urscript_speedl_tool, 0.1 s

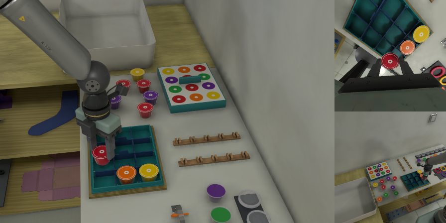R -164 744 819, 0 100 0, 82 0 -58, 51. Camera 843, 1 60 80, 100 -1 0

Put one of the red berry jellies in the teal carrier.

speedl(in_tool([-0.070, 0.068, 0.127, 0.00, 0.00, 0.00]), a=5)
rq_move(140)
